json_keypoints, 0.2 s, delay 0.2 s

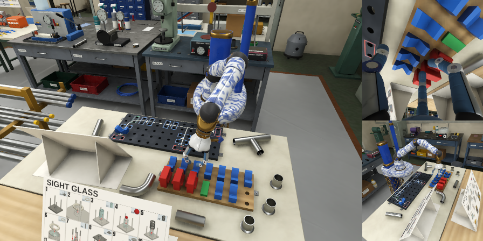R 652 1 107, 9 -18 -98, 100 3 9, 67, tips 0 -82 146, 18 11 146, -18 10 147. Base. Camera 1298 117 818, -77 -21 -60, -25 97 -1
{"arm": {"points": [640.9, 23.5, 224.6, 608.4, 0.0, 103.5, 694.9, 2.5, 110.9], "thumb": [0.0, -82.4, 146.2], "index": [18.2, 10.7, 146.4], "middle": [-18.2, 10.0, 146.6]}, "base": [0.0, 0.0, 0.000]}

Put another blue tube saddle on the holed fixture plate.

{"arm": {"points": [644.7, 31.8, 218.1, 613.2, 9.2, 96.6, 699.1, 9.8, 104.9], "thumb": [0.0, -82.2, 146.3], "index": [17.9, 10.4, 146.5], "middle": [-18.3, 10.0, 146.5]}}
